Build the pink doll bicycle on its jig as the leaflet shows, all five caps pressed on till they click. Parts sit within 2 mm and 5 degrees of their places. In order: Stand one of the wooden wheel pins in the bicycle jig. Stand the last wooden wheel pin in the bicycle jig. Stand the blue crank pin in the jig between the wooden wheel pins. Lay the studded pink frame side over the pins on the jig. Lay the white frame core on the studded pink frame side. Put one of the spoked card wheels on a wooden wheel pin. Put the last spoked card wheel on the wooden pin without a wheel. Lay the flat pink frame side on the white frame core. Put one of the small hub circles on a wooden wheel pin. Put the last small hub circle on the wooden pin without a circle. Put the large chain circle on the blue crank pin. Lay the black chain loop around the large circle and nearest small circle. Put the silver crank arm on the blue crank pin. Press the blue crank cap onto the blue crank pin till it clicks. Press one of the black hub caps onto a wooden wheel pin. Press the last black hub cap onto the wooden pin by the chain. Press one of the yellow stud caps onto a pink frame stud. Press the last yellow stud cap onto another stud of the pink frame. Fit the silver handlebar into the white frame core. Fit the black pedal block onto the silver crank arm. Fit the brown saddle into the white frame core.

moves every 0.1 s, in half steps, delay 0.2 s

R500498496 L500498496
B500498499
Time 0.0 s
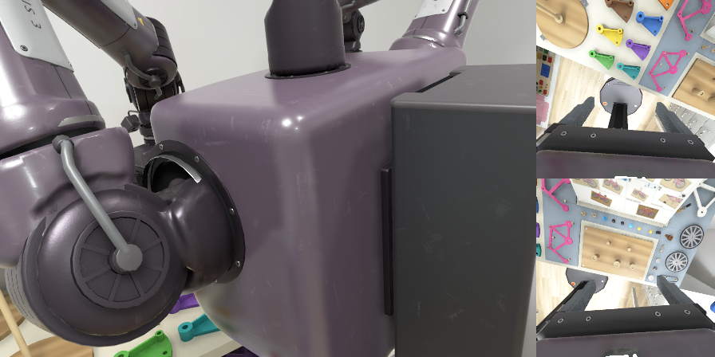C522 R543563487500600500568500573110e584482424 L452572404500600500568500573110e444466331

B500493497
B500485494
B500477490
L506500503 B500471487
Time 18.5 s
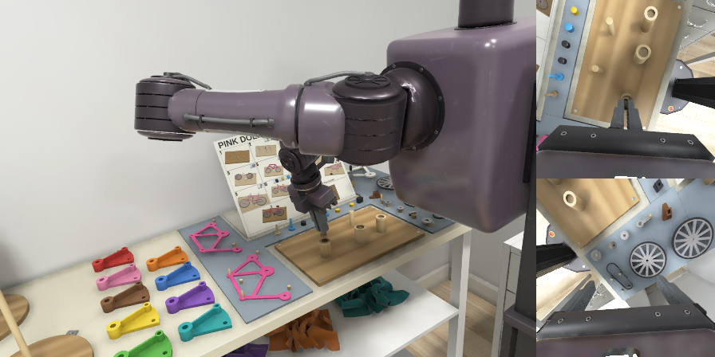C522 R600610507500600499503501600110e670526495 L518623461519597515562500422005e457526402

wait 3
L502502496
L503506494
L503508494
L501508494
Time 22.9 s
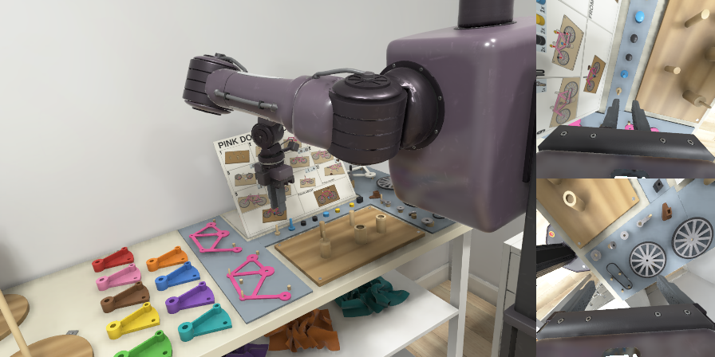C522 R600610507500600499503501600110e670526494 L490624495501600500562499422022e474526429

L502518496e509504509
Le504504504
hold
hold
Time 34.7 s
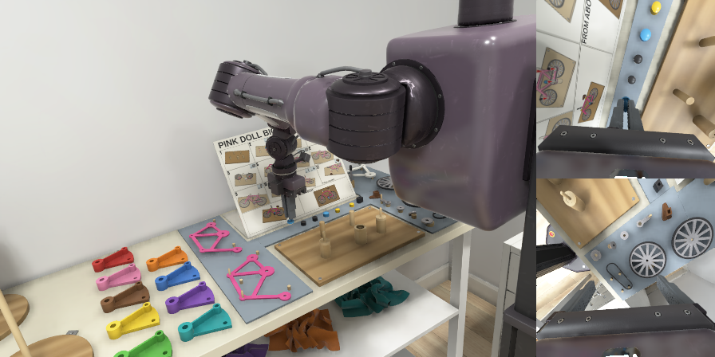C522 R600610507500600499503501600110e670526495 L499632501500600500563500422007e482528437

hold
hold
L509476491502500498500
L522454483504500496500
L542444467505498493500
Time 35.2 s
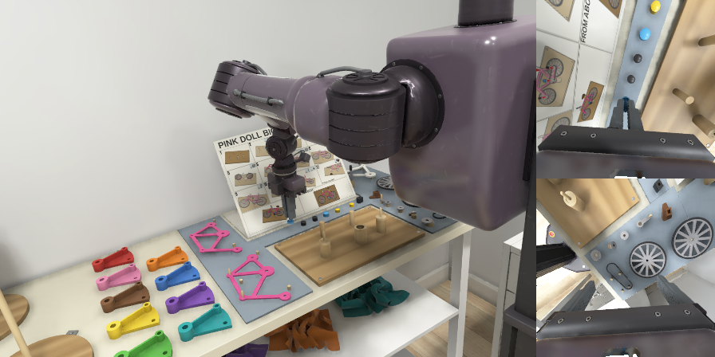C522 R600610507500600499503501600110e670526495 L499632501500600500563500422007e481527436

L563450452507500491500
L576460445509500489500
L584470442507500489500e477490472
L586482440507500489500e486496482
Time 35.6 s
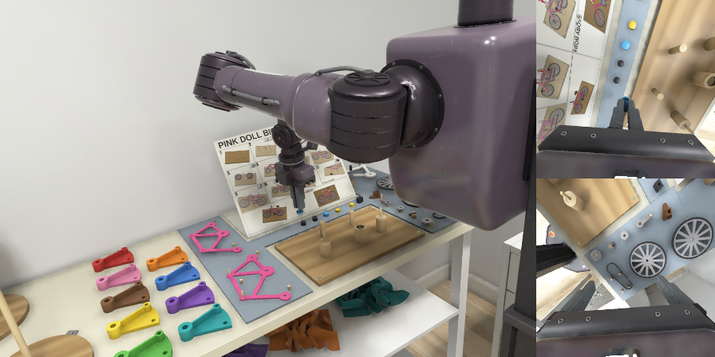C522 R600610507500600499503501600110e670526495 L510621493505600505563501422007e473522428

L586494440507500489500e486506485
L586504440509500489500e489516491
L580512442507500489500e494522499
L563516452505500491500e498524504
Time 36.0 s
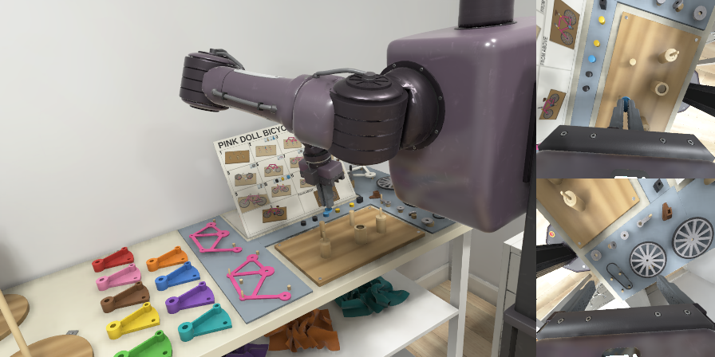C522 R600610507500600499503501600110e670526495 L529618481513599511563500423007e470522424

L546518466505500493500e505520507
L524518481
L507512493
L500508498
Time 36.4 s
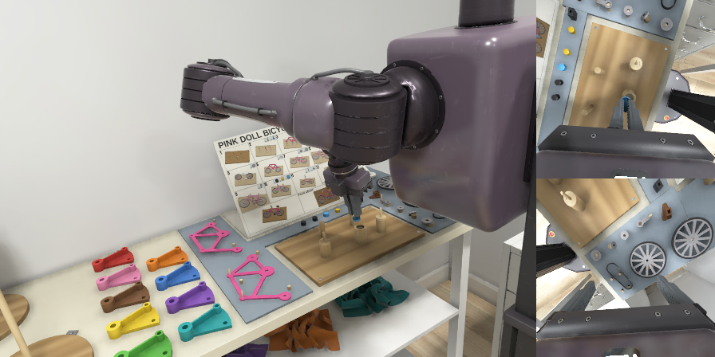C522 R600610507500600499503501600110e670527495 L542622472518597515563500423007e470526425

hold
L500502496
hold
hold
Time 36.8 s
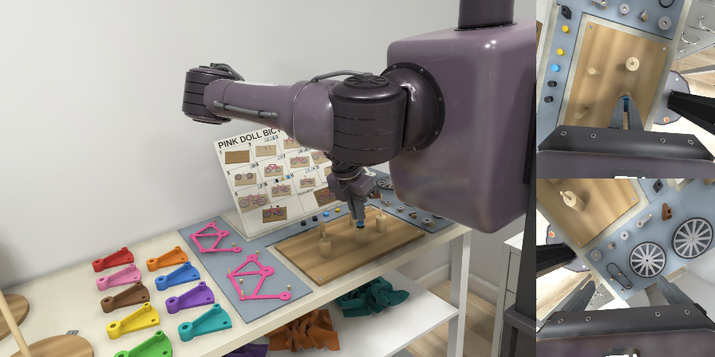C522 R600610507500600499503501600110e670527495 L542623472519597515563500423007e470527426

hold
L498500498
L498506498
L498508498
L500506498
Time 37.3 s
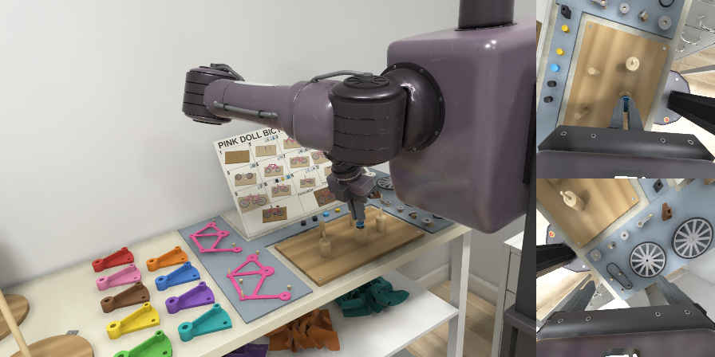C522 R600610507500600499503501600110e670527495 L542624472519597515563500423007e470528426

L500504498
L498504496
L498502496496500504500
L500502498489500513500
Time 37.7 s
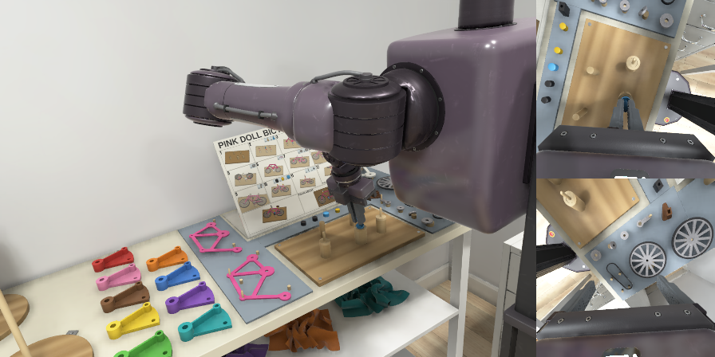C522 R600610507500600499503501600110e670527495 L542626472519597515563500423007e470528426

L502504500484500520500
L502504500484500520500
L502504500484500520500
L502502498490500515500
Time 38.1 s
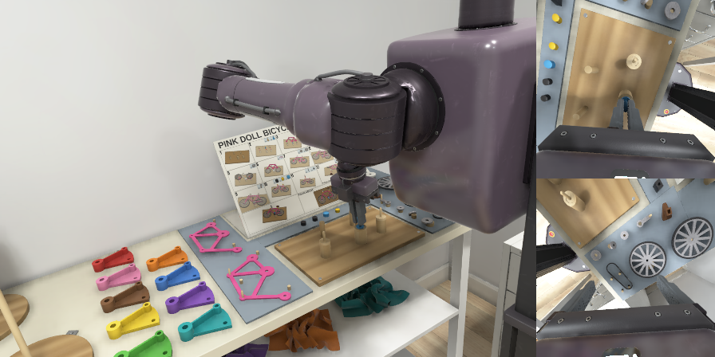C522 R600610507500600499503501600110e670527495 L542626472507600505563500423007e479527435

L500500498
hold
hold
hold
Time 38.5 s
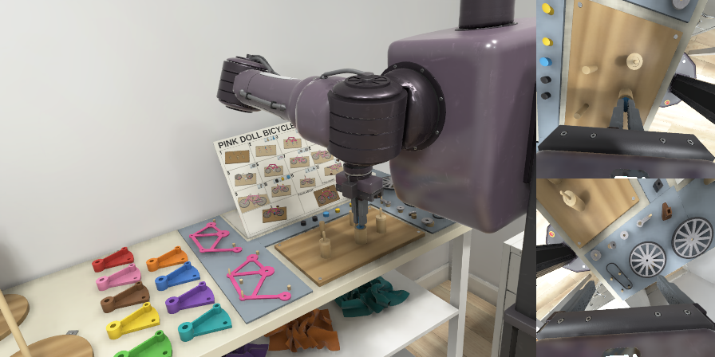C522 R600610507500600499503501600110e670527495 L543627472500600501563501423007e485526439

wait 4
L500500498500500500510
hold
hold
hold
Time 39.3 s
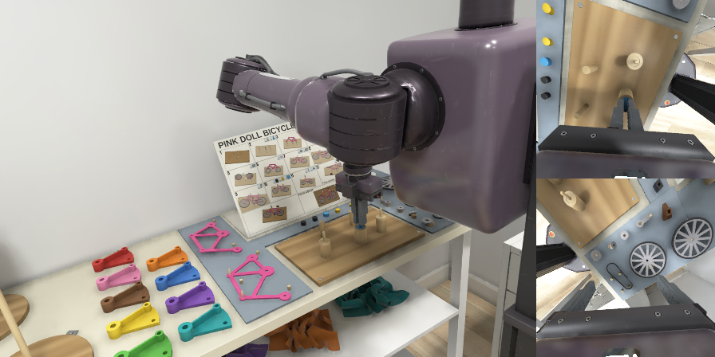C522 R600610507500600499503501600110e670527495 L543627472500600500563500423007e485526439

hold
L500498498
L500496498
L500488498
L498478496
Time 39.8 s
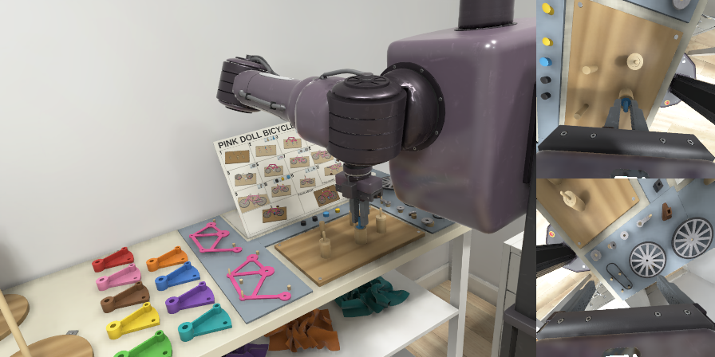C522 R600610507500600499503501600110e670527495 L543627473500600500563500423017e485526439

L498470496
L493466495500498500507
L468468482500492500500e475480477
L438474469500488500500e451478455
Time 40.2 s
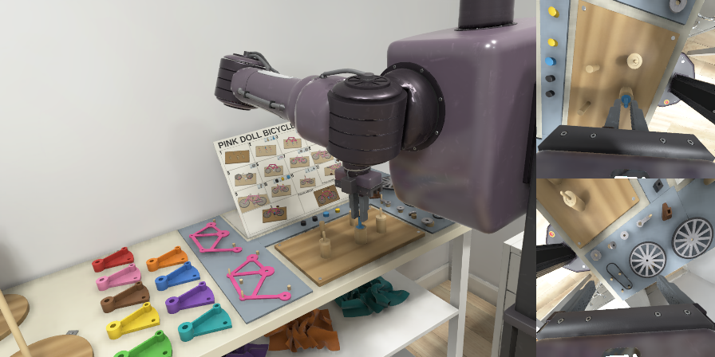C522 R600610507500600499503501600110e670527495 L542622472500600501563500423017e483523437

L417482459500484500500e439482439
L408488454500480500500
L406492454500480500500
L408498454500480500500
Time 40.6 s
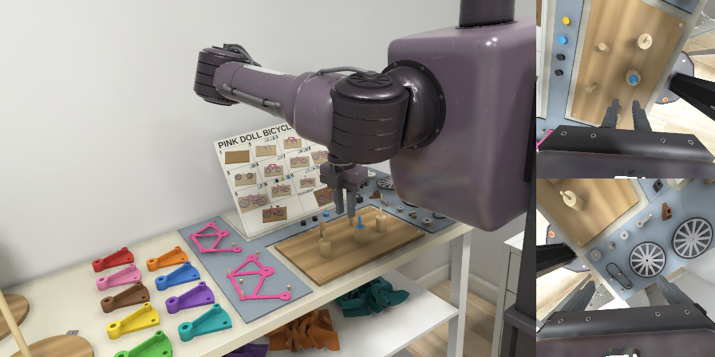C522 R600610507500600499503501600110e670526495 L528617466500600501571501430024e470519424

L408506454498480500500
L408512454498480500500e458506416
L408518454500480500500e466508415
L410524456500480500500e472516419
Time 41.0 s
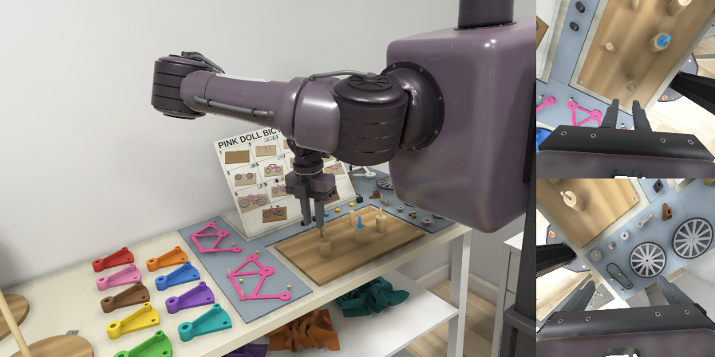C522 R600610507500600499503501600110e670526494 L507617456500600500581500442024e459521404

L410532456500480500500e479520424
L415538459500480502500
L427550464500480502500
L444560472500482500500
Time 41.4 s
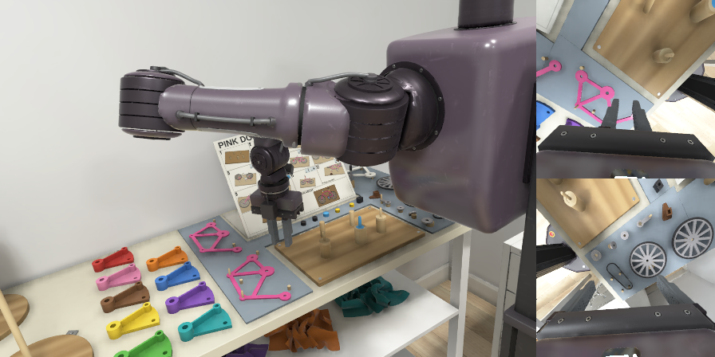C522 R600610507500600500503500600110e670526495 L487624447501600500589500455024e454524387

L468556482500486500500
L487542491500492502500e498532498
L498520496500496502500
L500504498
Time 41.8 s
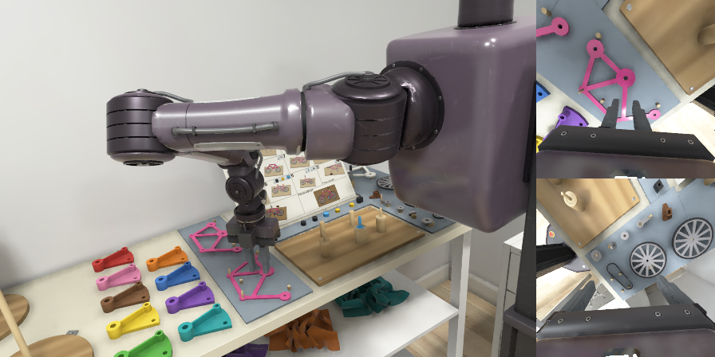C522 R600610507500600500503500600110e670526495 L477636442500600500594500466024e453531382

hold
hold
hold
hold
L502498500
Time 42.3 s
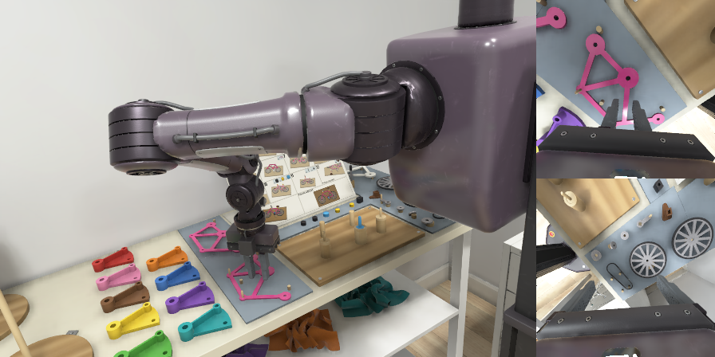C522 R600610507500600500503500600110e670526495 L477638442500600500595500467024e453532382

hold
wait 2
L502502498
L502506498
L500510496
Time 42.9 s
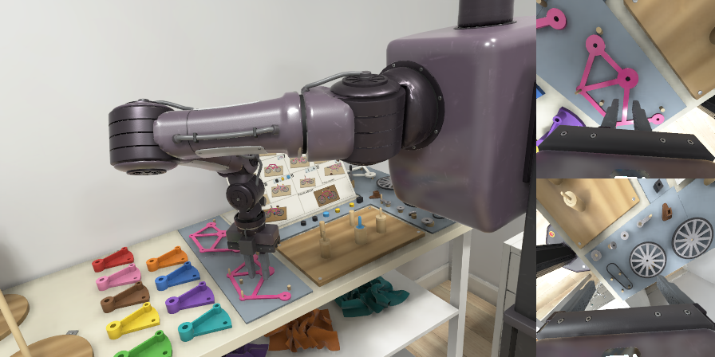C522 R600610507500600500503500600110e670526495 L477638442500600500594500467024e453532382

L500510496
L500510498
L500510500
L502510498
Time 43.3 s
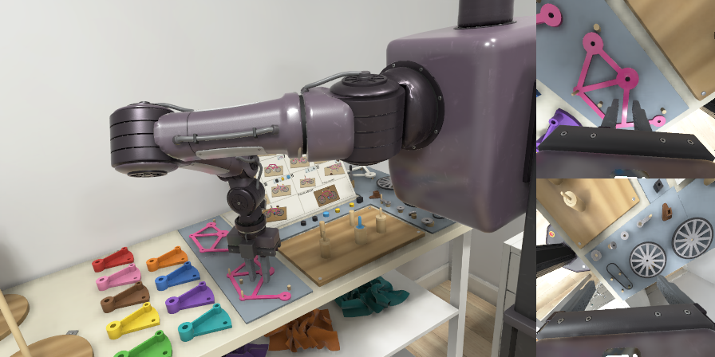C522 R600610507500600500503500600110e670526495 L477640442500600500594500467024e453533382

L502508498
hold
hold
hold
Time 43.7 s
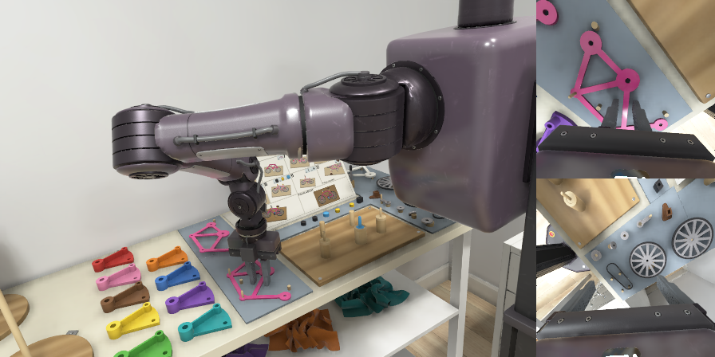C522 R600610507500600500503500600110e670526495 L477642442500600500594500467024e453534383

L500500498500498500476
hold
hold
hold
hold
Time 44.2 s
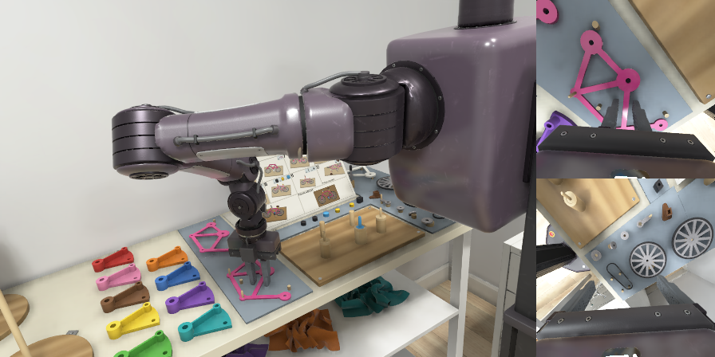C522 R600610507500600500503500600110e670526495 L477642442500600500595500468024e453534383

hold
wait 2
L502494498
L502486498
L500478498
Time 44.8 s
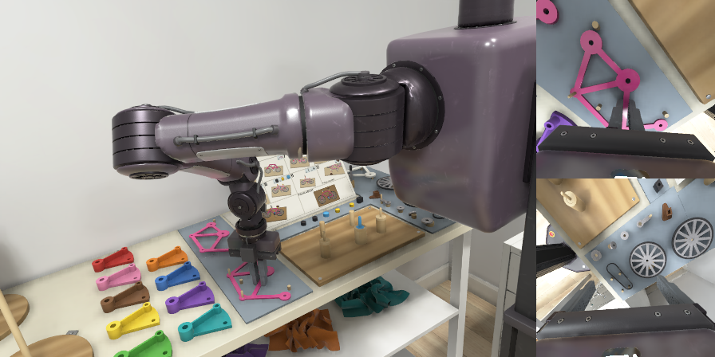C522 R600610507500600499503501600110e670526495 L477642442500600500595500468009e453534383

L500474498
L502476498
hold
hold
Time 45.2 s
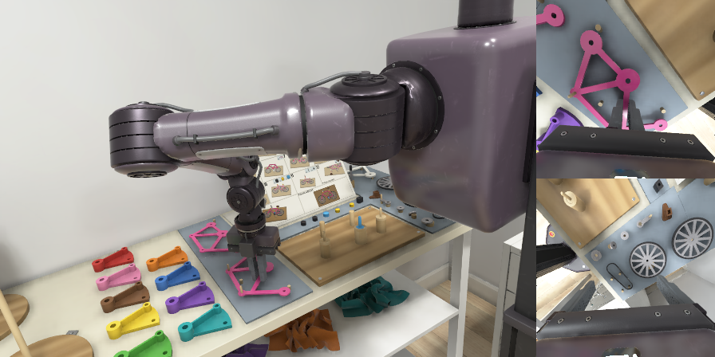C522 R600610507500600499503501600110e670526495 L477637442500600500595500468009e452532381

L500500500
hold
L508490503500508500500
L526474513500522500500
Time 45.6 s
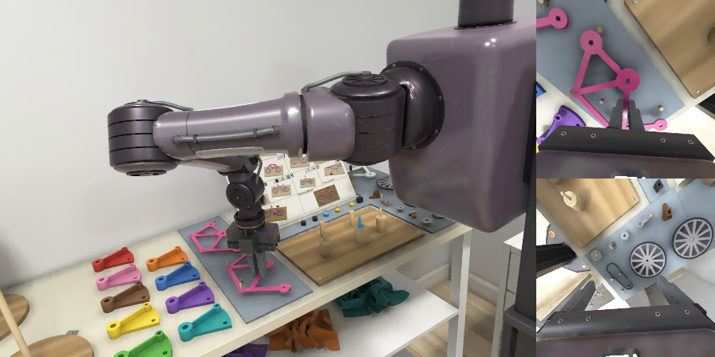C522 R600610507500600499503501600110e670526495 L477636442500600500595500468009e452532381

L545458525500538500500
L561446537500552500500e509468557
L571444542500560500500
L575448544500564500500
